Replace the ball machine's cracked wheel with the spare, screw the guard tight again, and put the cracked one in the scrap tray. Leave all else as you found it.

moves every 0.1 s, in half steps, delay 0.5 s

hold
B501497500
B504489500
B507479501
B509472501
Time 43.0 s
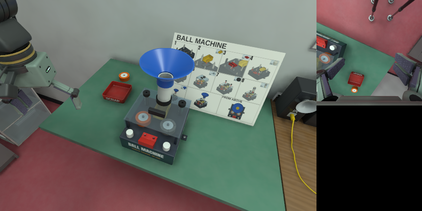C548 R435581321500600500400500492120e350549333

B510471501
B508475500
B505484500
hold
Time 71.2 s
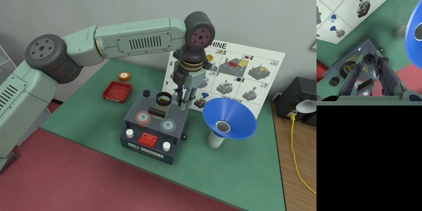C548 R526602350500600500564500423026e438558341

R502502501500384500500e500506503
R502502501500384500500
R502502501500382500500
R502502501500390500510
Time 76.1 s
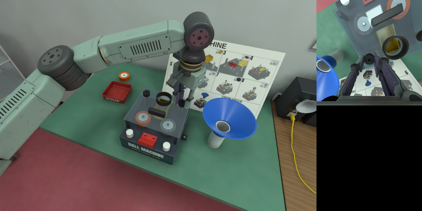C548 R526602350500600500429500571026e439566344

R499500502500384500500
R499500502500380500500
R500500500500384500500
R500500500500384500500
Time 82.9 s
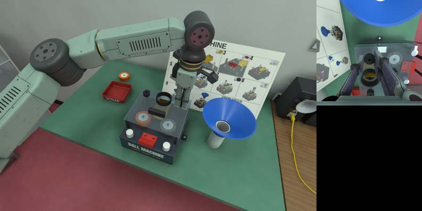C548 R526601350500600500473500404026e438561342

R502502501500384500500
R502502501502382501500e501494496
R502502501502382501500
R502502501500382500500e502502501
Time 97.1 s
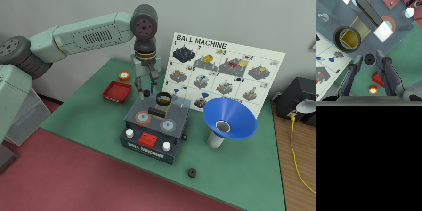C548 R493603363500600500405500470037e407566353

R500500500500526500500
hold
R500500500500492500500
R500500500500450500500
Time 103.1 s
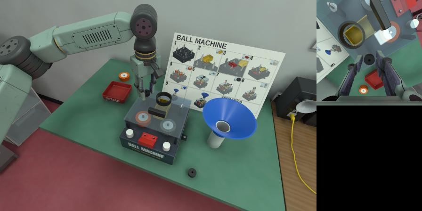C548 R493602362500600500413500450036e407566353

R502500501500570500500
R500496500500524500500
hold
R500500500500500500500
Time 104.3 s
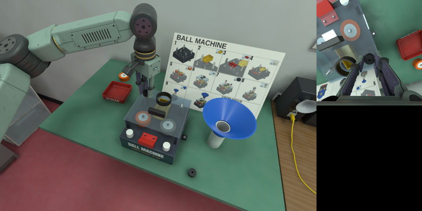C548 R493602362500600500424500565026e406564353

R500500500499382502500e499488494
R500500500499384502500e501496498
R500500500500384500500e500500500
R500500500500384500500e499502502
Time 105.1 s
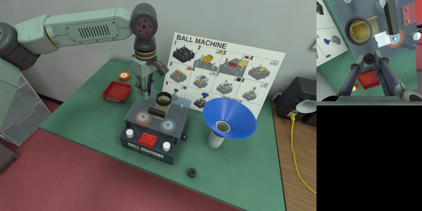C548 R493602362500600500445500416026e405556350

R500500500500384500500
R500500500500382500500e500496497
R500500500500384500500e502504501
R502500501500384500500
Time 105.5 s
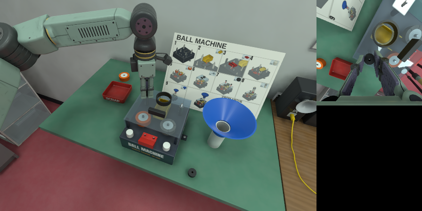C548 R493602362500600500529500404026e405556350

R502500501500386500500e503504502
R502502501502386501500
R502502501502384501500e502504501
R502502501500382500500e500504503
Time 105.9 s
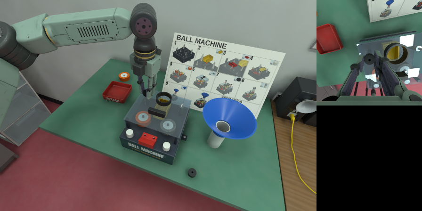C548 R493602362500600500592500460026e405555350

R502502501500380500500
R502502501500390500510
R500502503500432500500
R500500503500476500500
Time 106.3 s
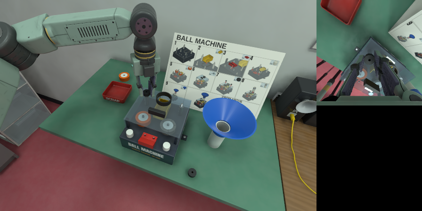C548 R493602362500600500591500542026e405555349

hold
R500500497500508500500
R498500499500548500500
R500500500500592500500
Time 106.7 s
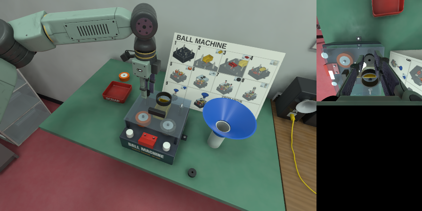C548 R493602362500600500531500595029e405553349

R502500501500614500500e504534515
R500502500500618500500
R500500500500618500500
R500500500501616498500
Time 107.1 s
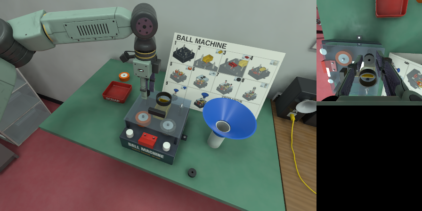C548 R493602362500600500533500595036e405552348

R500500500500616500500
R500500500500616500500
R500500500500618500500
R500500500500618500500
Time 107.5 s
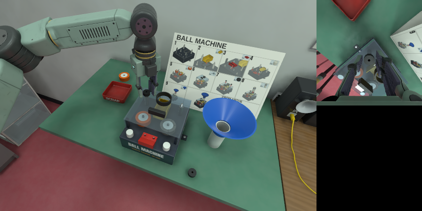C548 R493602362500600499592500540036e405558351

R500500500500618500500e500502500
R500500500500616500500
R500500500500618500500
R500502500500616500500e497494498
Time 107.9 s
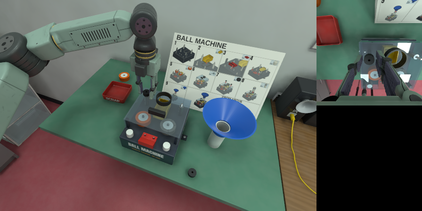C548 R493602362500600500590500457036e406563353

R500502500500616500500
R500498500501618498500
R502500501500616500500e498496499
R500502500500618500500
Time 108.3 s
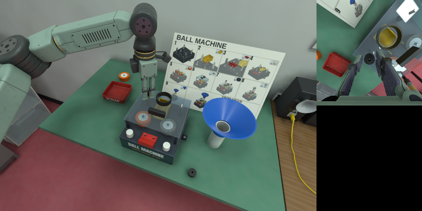C548 R493602362500600500524500403036e407565353

R500498500500618500500
R500500500500618500500e500500500
R500502500500618500500e500490497
R498500499500618500500
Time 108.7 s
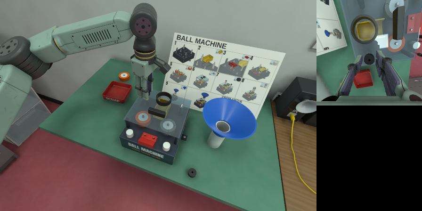C548 R493602362500600500442500418036e407566354

R500500500500616500500e502502501
R502500501500610500500e500490497
R500498500500568500500
R498500499500524500500
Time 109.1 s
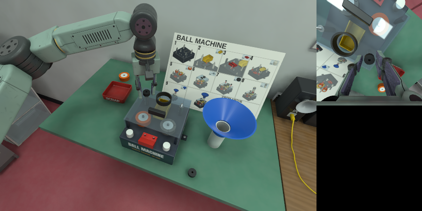C548 R493602362500600500400500491036e407566354

R500500500
hold
R500500500500500500487
R500500500
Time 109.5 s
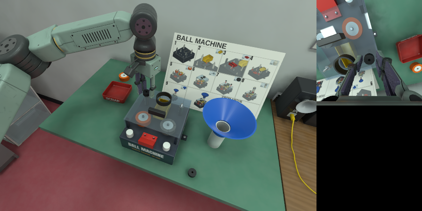C548 R493602362500600500425500566036e406565353

R500498500
hold
R500498500500492500500
R500498500500452500500
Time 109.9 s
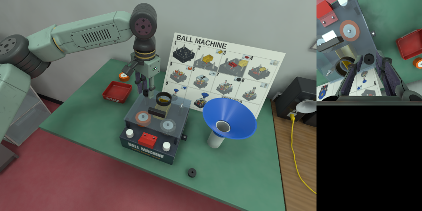C548 R493602362500600500428500569036e406565353

R500498500500408500500
R500498500500386500500
R500498500500382500500
R500498500500384500500
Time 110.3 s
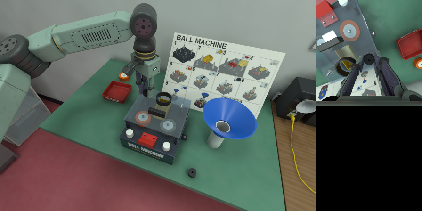C548 R493602362500600500428500569026e406565353

R500498500500384500500
R500498500500382500500
R500498500500382500500e501490496
R500498500500382500500
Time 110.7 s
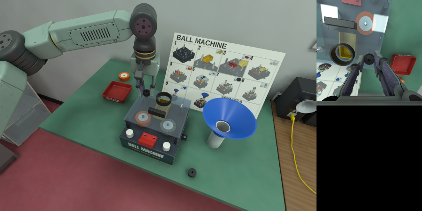C548 R493602362500600500400500509026e406562352

R500498500500384500500e502502501
R500498500500382500500
R500498500500384500500e501496498
R500498500500382500500e502504501
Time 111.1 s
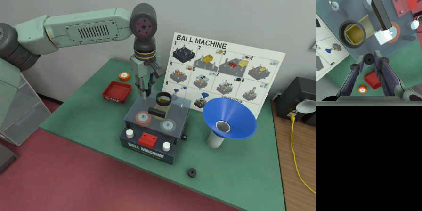C548 R493602362500600500428500430026e405556350

R502498501500384500500
R502500501500384500500e502502501
R502500501500382500500
R502500501500382500500e500506503
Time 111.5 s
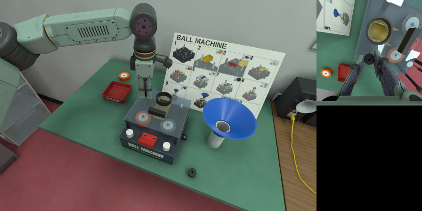C548 R493602362500600500507500400026e405556350

R502500501500382500500e499504502
R502500501500384500500e500502500
R502500501501382498500e500502500
R500500503501382498500
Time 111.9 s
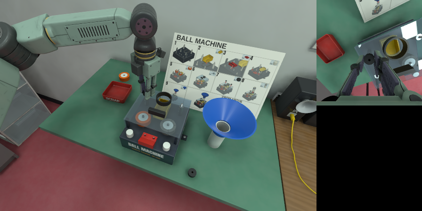C548 R493602362500600500580500440026e405555350

R500500503500384500500e500500500
R500500503502382501500e502500501
R499500502500390500510
R499500502500430500500
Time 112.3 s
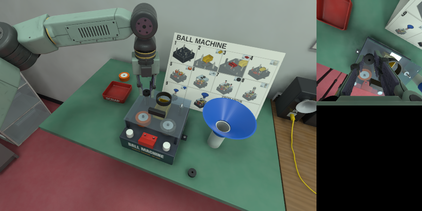C548 R493602362500600500597500523026e405556350

hold
R502500501500496500500
R500500500500508500500
R500500500500548500500
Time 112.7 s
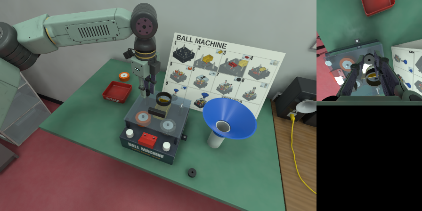C548 R493602362500600500547500588026e405556350

R500500500500592500500
R500502500500614500500
R500500500500618500500
R500500500500616500500e506532512
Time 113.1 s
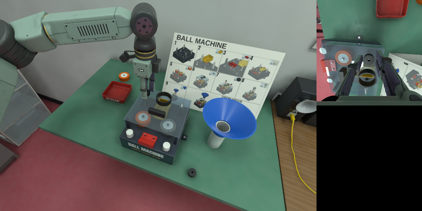C548 R493602362500600500527500596036e405554349

R500500500500616500500
R500502500500616500500
R500500500500618500500
R500500500500616500500
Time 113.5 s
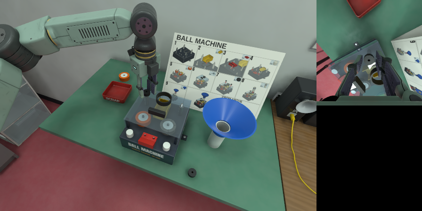C548 R493602362500600500581500558036e405557350

R501500498500616500500e500502500
R500500500501618498500
R500500500501616498500
R500500500500616500500e498496499
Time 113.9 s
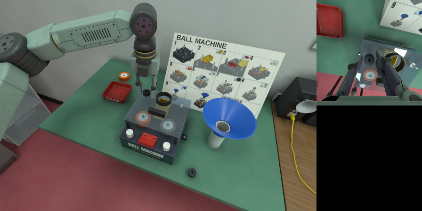C548 R493602362500600500597500476036e406563353

R500500500500618500500e500488497
R500498500500618500500
R500500500500616500500e500500500
R500502500500616500500e501494498
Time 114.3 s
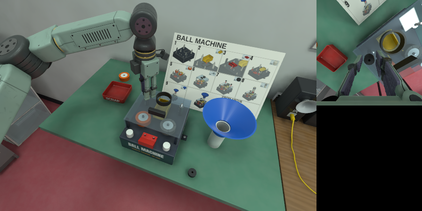C548 R493602362500600500545500411036e407565353

R500500500500616500500
R500500500500616500500e502502501
R500500500500616500500e497492498
R500500500500616500500
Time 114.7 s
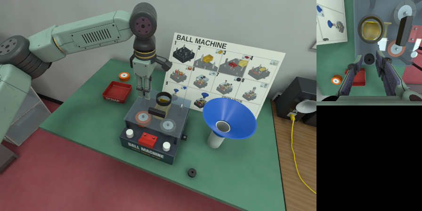C548 R493602362500600500461500408036e407565353

R500500500500618500500e502506501
R500500500500616500500e497494498
R500500500500608500487
R500498500500570500500
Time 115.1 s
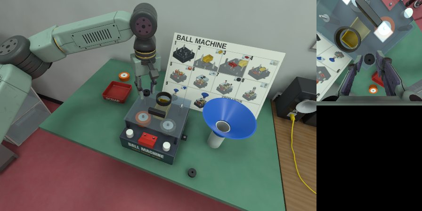C548 R493602362500600500405500470036e407565353

hold
hold
hold
hold
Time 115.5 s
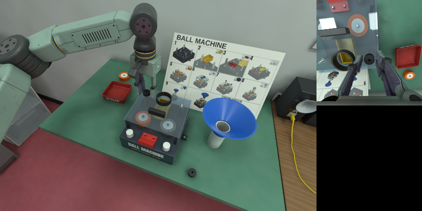C548 R493602362500600500415500553036e407565353

R499500502500492500500
R499500502500452500500
R499500502500408500500
R497500500500386500500
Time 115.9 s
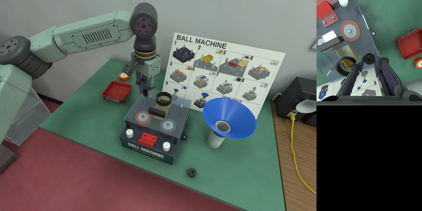C548 R493602362500600500428500569026e407566353

R498500499500382500500
R498500499500384500500
R498500499500380500500
R498500499499380502500e496464485
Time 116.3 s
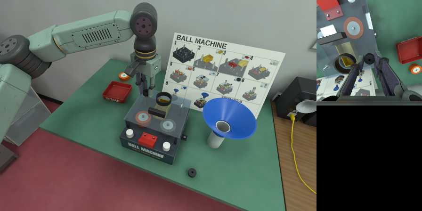C548 R493602362500600500414500551026e407565353

R500500500499384502500e499472487
R500500500500382500500e500494497
R500500500500384500500
R501500498500384500500e502504501
